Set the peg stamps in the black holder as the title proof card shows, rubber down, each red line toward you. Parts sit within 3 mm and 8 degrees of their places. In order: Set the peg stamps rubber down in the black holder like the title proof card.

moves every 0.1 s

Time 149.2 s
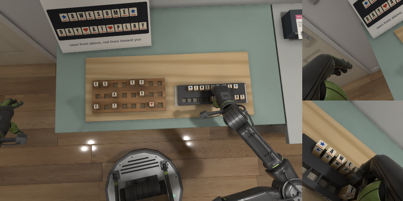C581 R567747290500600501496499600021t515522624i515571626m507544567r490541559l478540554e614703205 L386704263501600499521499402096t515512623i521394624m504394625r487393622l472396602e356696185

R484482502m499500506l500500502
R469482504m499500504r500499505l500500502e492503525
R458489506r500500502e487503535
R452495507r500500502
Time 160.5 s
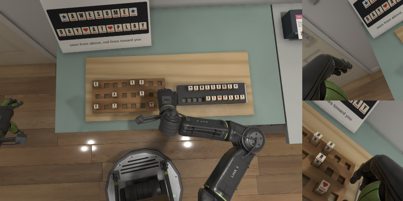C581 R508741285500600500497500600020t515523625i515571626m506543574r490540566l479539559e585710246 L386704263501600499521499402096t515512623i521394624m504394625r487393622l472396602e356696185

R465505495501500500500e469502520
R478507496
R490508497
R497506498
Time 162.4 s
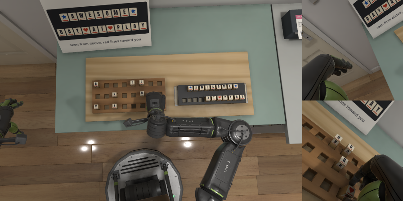C581 R500750284500600500496500600011t515529625i515565626m506543574r490540566l478539559e576715251 L386704263501600499521499402096t515512623i521394624m504394625r487393622l472396602e356696185

R501501499t500504500i500494500
Rt500505500i501493500
R501498500t500503499i501495499
R501491500t501509497i502490496m500500498r500500498l501501498
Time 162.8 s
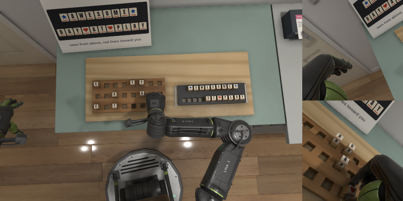C581 R500750284500600501496499600006t515531625i516560627m506543574r490540566l478539559e576715251 L386704263501600499521499402096t515512623i521394624m504394625r487393622l472396602e356696185

R501482499t501514495i502486494m500500497r500500497
R503469499t501516495m500500497l501500497
R508459500i502486495m500500497r500500497l500500498
R523463502m500500497r500500497l500500498e518480492
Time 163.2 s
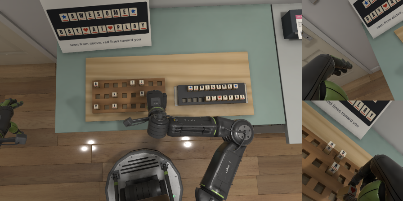C581 R501738284500600501496499600005t515532624i516559625m506544571r490540563l479539557e576709252 L386704263501600499521499402096t515512623i521394624m504394625r487393622l472396602e356696185

R540473504t502515495m500500497r500500497l500500498
R550486505m500500497r500500497l501501498
R554495506
R554500506m500500497r500501497l500501498
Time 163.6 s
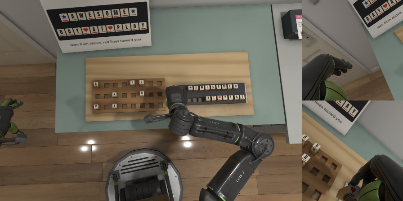C581 R522731286500600501496499600005t515532624i516559625m506544567r490540560l479540554e593706240 L386704263501600499521499402096t515512623i521394624m504394625r487393622l472396602e356696185

R554501505
R554502505500501500500m500500497r500501498l500500498
R552507505
R544515504
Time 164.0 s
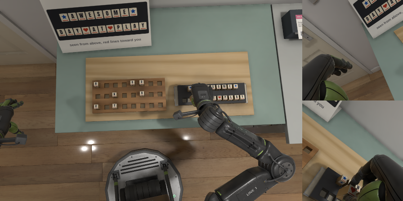C581 R545733289500600501497499600005t515532624i516559625m506544564r490541557l479541552e607705222 L386704263501600499521499402096t515512623i521394624m504394625r487393622l472396602e356696185

R534521503500500500500m500501499r499501499l500501499
R519520502
R508516500
R501508499r500502499
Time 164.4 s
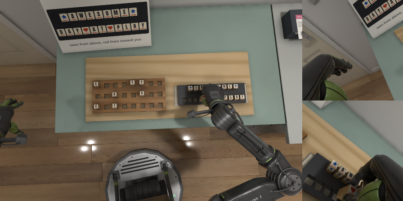C581 R555741290500600501496499600005t515532624i516559625m507545563r490542557l478542551e611705214 L386704263501600499521499402096t515512623i521394624m504394625r487393622l472396602e356696185

hold
hold
hold
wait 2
R499499500
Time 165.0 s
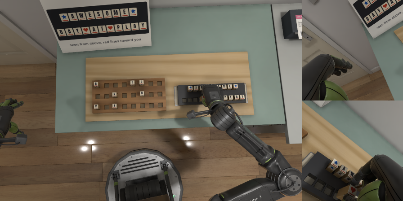C581 R555742290500600501497499600005t515532624i516559625m507545563r490543556l478542551e611705213 L386704263501600499521499402096t515512623i521394624m504394625r487393622l472396602e356696185

hold
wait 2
R500500499
R500502499
R500504499
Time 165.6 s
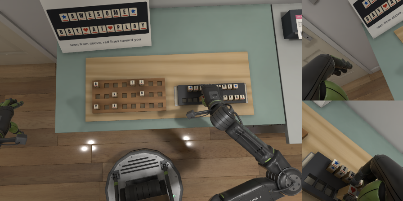C581 R555743290500600501497499600005t515532624i516559625m507545563r490543556l478542551e611705214 L386704263501600499521499402096t515512623i521394624m504394625r487393622l472396602e356696185

R501505499
R501505499
R500504499
R499504499
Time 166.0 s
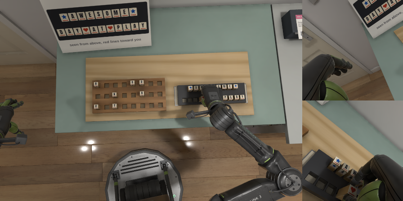C581 R555745290500600501497499600005t515532624i516559625m507545563r490543556l478542551e612705213 L386704263501600499521499402096t515512623i521394624m504394625r487393622l472396602e356696185

R500505499
R500505500
R500504500
R500504499
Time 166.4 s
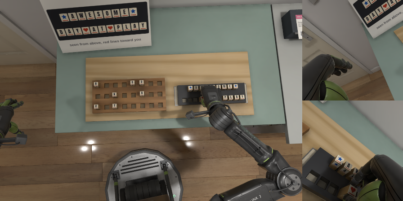C581 R555747290500600501497499600005t515532624i516559625m507545563r490543556l478542551e612706213 L386704263501600499521499402096t515512623i521394624m504394625r487393622l472396602e356696185

R500505499
hold
hold
hold
R500499499t501508498i501492498
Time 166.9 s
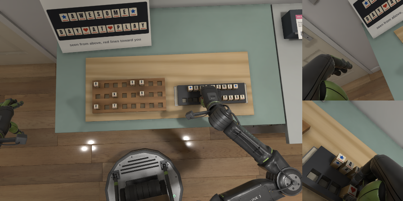C581 R555749290500600501497499600005t515532624i516559625m507545563r490543556l478542551e612706213 L386704263501600499521499402096t515512623i521394624m504394625r487393622l472396602e356696185

R500500499t500501500i500499500
Rt500498500i500502500
Rt500496500i500503500
R500498500t500491500i499510500m500500502r500499502l500499501
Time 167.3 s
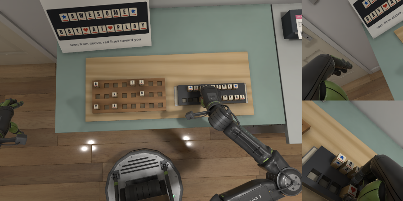C581 R555749290500600501497499600009t515530624i516562626m507545563r490543556l478542551e612706213 L386704263501600499521499402096t515512623i521394624m504394625r487393622l472396602e356696185

R500496500t500491500i499510499m500498504r500498503l500499504
R499490499t500495500i500507499m500499507r500498507l500499503
R496485499t500499500i500502500m500500504r500500505l501499505
R484482498m500500506r500499503l500500503
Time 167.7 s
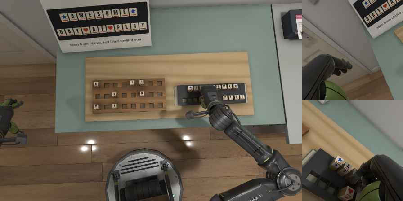C581 R554746290500600501497499600021t515522624i515571625m507544569r490541562l478540555e611706214 L386704263501600499521499402096t515512623i521394624m504394625r487393622l472396602e356696185

R471482497m500500505r500500502l500500503e490500523
R459488496m500499503r500500502l500500502e483503532
R452494496m500500502r500500502e477507538
R449499495r500500502e471508541
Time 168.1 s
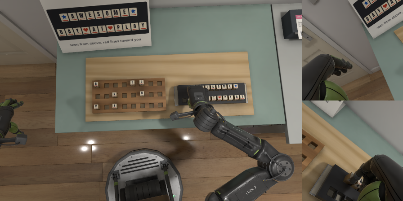C581 R538741289500600501497499600020t515522624i515571626m507543573r490541564l478540558e604707227 L386704263501600499521499402096t515512623i521394624m504394625r487393622l472396602e356696185

R450499495l501500501
R450499495r500499501
R450499495r500499501l500499501
R451499495l500499501
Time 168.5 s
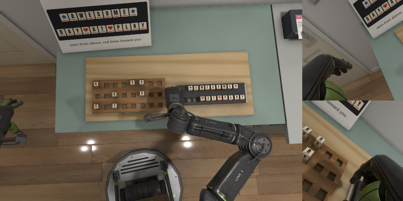C581 R515741287500600500497500600020t515522624i515571626m507543574r490540566l479540559e588710244 L386704263501600499521499402096t515512623i521394624m504394625r487393622l472396602e356696185

R451498495
R451499495e453498527
R451499495
R451499495
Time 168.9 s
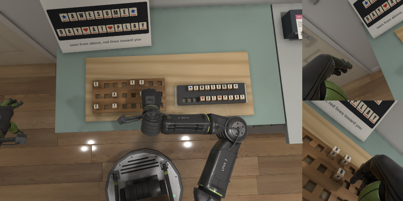C581 R493741285500600500497500600020t515523624i515571626m507543574r490540566l478539560e568711256 L386704263501600499521499402096t515512623i521394624m504394625r487393622l472396602e356696185

R450499495
R451499495e451496512
R453500495e456485509
R459502495e460488505
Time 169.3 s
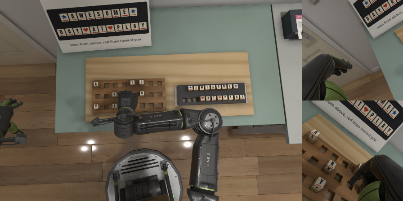C581 R471741283500600500497500600020t515523624i515571626m507543574r490540566l478539560e546708262 L386705263501600499521499402096t515512623i521394624m504394625r487393622l472396602e356696185

R466504496e467496502
R478507498
R490509499
R498505499
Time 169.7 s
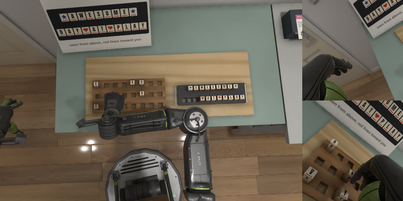C581 R460744283500600500497500600020t515523624i515571626m507543574r490540566l478539560e536708262 L386705263501600499521499402096t515512623i521394624m504394625r487393622l472396602e356696185

hold
R501499499
hold
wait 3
R502499499
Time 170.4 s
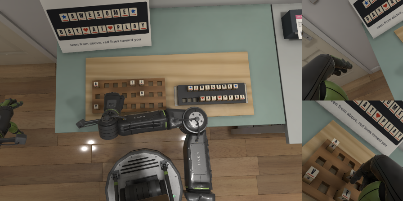C581 R460745283500600500497500600020t515523624i515571626m507543574r490540566l478539560e536708262 L386704263501600499521499402096t515512623i521394624m504394625r487393622l472396602e356696185

hold
hold
hold
R501505499t500505500i500494500
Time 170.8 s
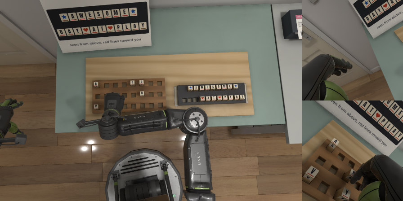C581 R460745282500600500497500600020t515523624i515571626m507543574r490540566l478539560e536708262 L386704263501600499521499402096t515512623i521394624m504394625r487393622l472396602e356696185

R501511499
R501512499t500505500i500494500
R501509499t500504500i500493500
R502505499t500504500i501494500
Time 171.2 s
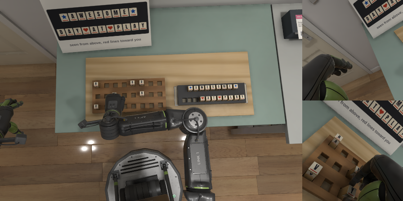C581 R460750282500600500497500600009t515529624i515563626m507543574r490540566l478539560e537711262 L386705263501600499521499402096t515512623i521394624m504394625r487393622l472396602e356696185

Rt500504500i501493500
Rt500504500i501493500
R501498499t500503499i500495498
R501491500t501508497i502490496m500500498r500500498l501500498
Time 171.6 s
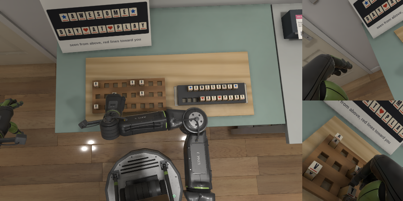C581 R460750282500600500497500600007t515529625i516559626m507543574r490540566l478539560e537711262 L386704263501600499521499402096t515512623i521394624m504394625r487393622l472396602e356696185

R501482500t501514495i502486494m500500497r500500497
R502469500t501515495m500500497l501500497
R507460500i502487495m500500497r500500497l501500497e503470502
R523463501m500500497r500500497e519466500
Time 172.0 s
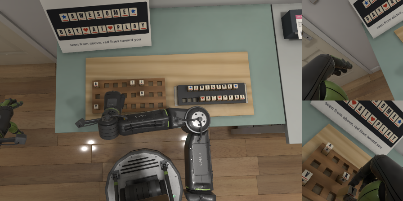C581 R462736283500600500497500600005t515531624i516559625m507543570r490540562l479539556e537704262 L386704263501600499521499402096t515512623i521394624m504394625r487393622l472396602e356696185

R539472502m500500497r500500497l500500498e537479498
R549486503t502514496m500500497r500500497l500500498e545494495
R553495504
R554499504m500500497r500501497l500501498
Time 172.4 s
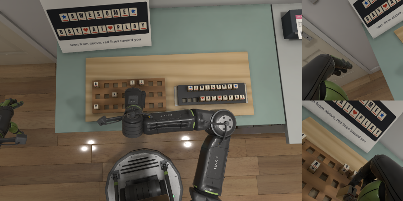C581 R484731284500600500497500600005t515531624i516559625m507544567r490540559l479539554e557699260 L386704263501600499521499402096t515512623i521394624m504394625r487393622l472396602e356696185

R554499504
R554499504m500500497l500501498
R554499504
R554499504m500501498r500501499l500501499e547502471
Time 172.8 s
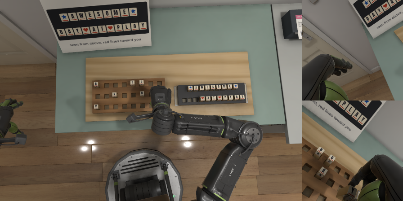C581 R507731286500600500497500600006t515531624i516559625m507544564r490541557l479540552e579701251 L386704263501600499521499402096t515512623i521394624m504394625r487393622l472396602e356696185

R554499504e545499467
R553499504e541503466
R554500504r499501499l500501499
R554503504
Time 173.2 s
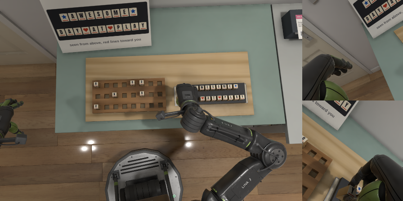C581 R531731288500600500496500600006t515531624i516559625m507545563r490542556l478542551e598702235 L386704263501600499521499402096t515512623i521394624m504394625r487393622l472396602e356696185

R551507504
R542515502
R532521502
R518520501
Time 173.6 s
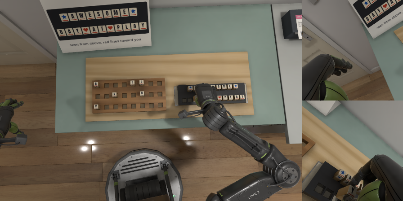C581 R548739290500600500497500600006t515531624i516559625m507545563r490542556l478542551e608704220 L386704263501600499521499402096t515512623i521394624m504394625r487393622l472396602e356696185

R507515500
R502508499
R500502499
hold
hold
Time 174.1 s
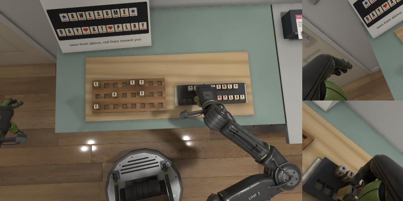C581 R549742290500600501497499600006t515531624i516559625m507545563r490542556l478542551e609704218 L386704263501600499521499402096t515512623i521394624m504394625r487393622l472396602e356696185

hold
hold
R499499499
R498499499
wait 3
R500500499
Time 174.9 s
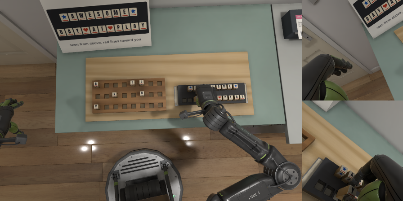C581 R549742290500600501497499600006t515531624i516559625m507545563r490542556l478542551e609704218 L386704263501600499521499402096t515512623i521394624m504394625r487393622l472396602e356696185

R501502499
R501504499
R500505500
R500505500
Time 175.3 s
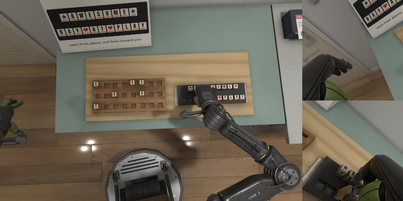C581 R549744290500600501497499600006t515531624i516559625m507545563r490542556l478542551e609705218 L386704263501600499521499402096t515512623i521394624m504394625r487393622l472396602e356696185

R500504499
R500504499
R500505499
R500505499
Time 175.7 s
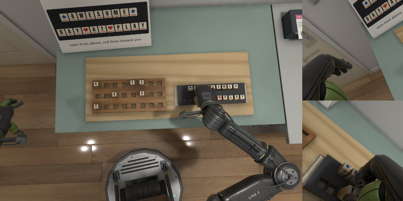C581 R549746290500600500497500600006t515531624i516559625m507545563r490542556l478542551e610705218 L386704263501600499521499402096t515512623i521394624m504394625r487393622l472396602e356696185

R500504499
R500504499
R500505499
hold
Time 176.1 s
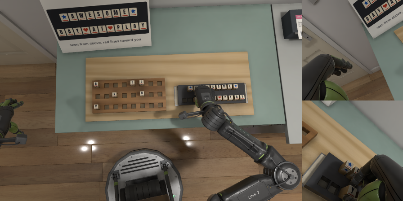C581 R549749290500600501497499600006t515531624i516559625m507545563r490542556l478542551e610706217 L386704263501600499521499402096t515512623i521394624m504394625r487393622l472396602e356696185

R500500499
hold
hold
Rt501508498i501492498
R500500499t500501500i500499500
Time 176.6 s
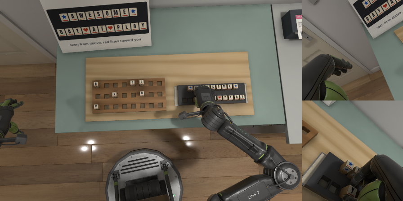C581 R549749290500600501497499600006t515531624i516559625m507545563r490542556l478542551e610706217 L386704263501600499521499402096t515512623i521394624m504394625r487393622l472396602e356696185

Rt500498500i500502500
Rt500496500i500503499
R500498499t500491500i500510499m500500502r500499502l500499501
R500496500t500491500i499511499r500499504l500498504
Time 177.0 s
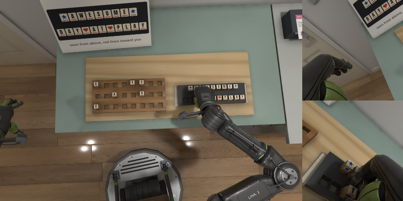C581 R549749290500600500497500600013t515527624i516563625m507545564r490542556l478542551e610706217 L386704263501600499521499402096t515512623i521394624m504394625r487393622l472396602e356696185

R499490500t500496500i499508500m499499507l501497504
R496484500m499500506r500499507l501499505
R483481502i500500501m500500506
R468482504m500500505l500500503
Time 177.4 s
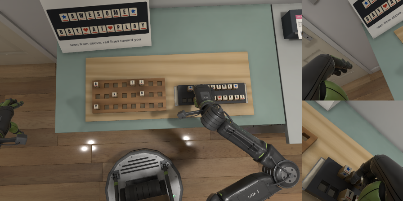C581 R546743290500600501497499600021t515522624i515572625m506544570r490540564l478539557e608705221 L386704263501600499521499402096t515512623i521394624m504394625r487393622l472396602e356696185

R457489506r500500502l501499502e476501538
R451495507l500500502
R449498507r500500501
R449499507l500500501
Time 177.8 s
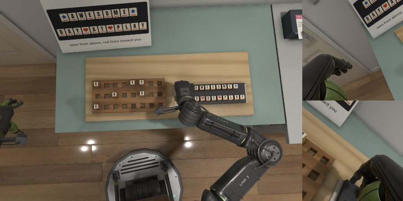C581 R525741293500600500497500600020t515522624i515571626m506544574r490540566l478539559e595707238 L386704263501600499521499402096t515512623i521394624m504394625r487393622l472396602e356696185

R449499507
R449499506e456500532
R449499506e455498528
R449499507e455500524
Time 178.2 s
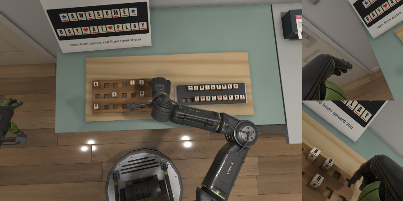C581 R502741297500600500497500600020t515522624i515571626m506544574r490540566l478539559e575707253 L386704263501600499521499402096t515512623i521394624m504394625r487393622l472396602e356696185

R450499507e454500520
R450499506e452497517
R450499506
R451499507
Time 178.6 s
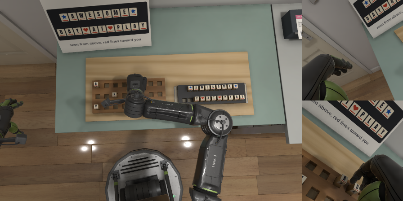C581 R479741300500600499497501600020t515522624i515571626m506544574r490540566l478539559e554706261 L386705263501600499521499402096t515512623i521394624m504394625r487393622l472396602e356696185

R450498507
R450498507
R450499507
R451500507e450494495
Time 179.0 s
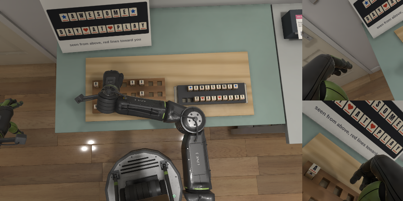C581 R456741304500600499497501600020t515522624i515571626m506544574r490540566l478539559e531705262 L386705263501600499521499402096t515512623i521394624m504394625r487393622l472396602e356696185

R457502506e454493493
R464504504e461494491
R477507503e475496493
R489507502e488497496
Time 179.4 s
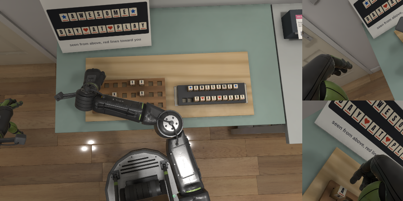C581 R440743306500600499497501600020t515522624i515571626m506544574r490540566l478539559e514702258 L386704263501600500521499402096t515512623i521394624m504394625r487393622l472396602e356696185

R498506501
R501500500
hold
hold
hold
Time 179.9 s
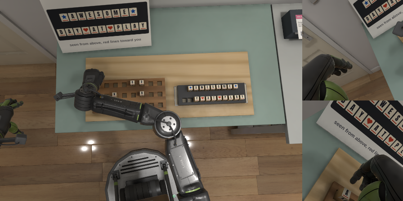C581 R439745307500600500497500600020t515522624i515571626m506544574r490540566l478539559e513702258 L386704263501600499521499402096t515512623i521394624m504394625r487393622l472396602e356696185

hold
R502499500
R503499500
hold
hold
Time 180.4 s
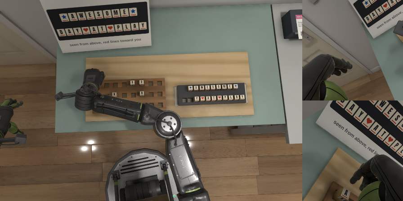C581 R439745307500600500497500600020t515522624i515571626m506544574r490540566l478539559e513702258 L386704263501600499521499402096t515512623i521394624m504394625r487393622l472396602e356696185

hold
R501505499t500504501i500494500
R501511499
R501512499t500504500i500494499
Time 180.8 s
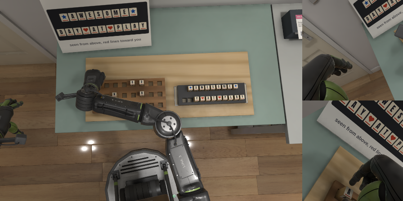C581 R439748307500600500497500600015t515526625i515566626m506544574r490540566l478539559e513704258 L386704263501600499521499402096t515512623i521394624m504394625r487393622l472396602e356696185

R501510499t500506500i501493500
R501505499t500506500
Ri500495500
Rt500505500i500494500
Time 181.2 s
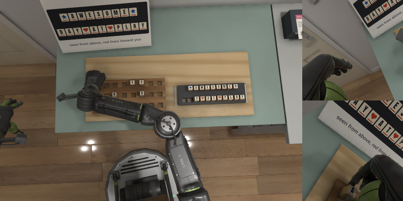C581 R439750307500600500497500600007t515530625i516561626m506544574r490540566l478539559e513706258 L386704263501600499521499402096t515512623i521394624m504394625r487393622l472396602e356696185

R501498499t500504499i500495499
R501492499t501509497i502490497m500500498r500500498l501500498
R501484499t501514495i503486494m500500497r500500497
R503471499t501515495i502486495l501501497e500479500 Le500500500
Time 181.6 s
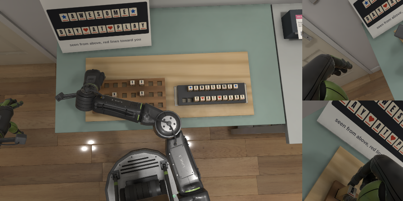C581 R439746307500600500497500600005t515531624i516559625m506544572r490540564l479539558e513704258 L386705263501600499521499402096t515512623i521394624m504394625r487393622l472396602e356696185

R506462499t501516495i502485495m500500497r500500497e505470500
R519462497m500500497r500500497l501500498e518474503
R533470494m500500497l500500498
R544482493500500500500m500500497r500500497l500500498
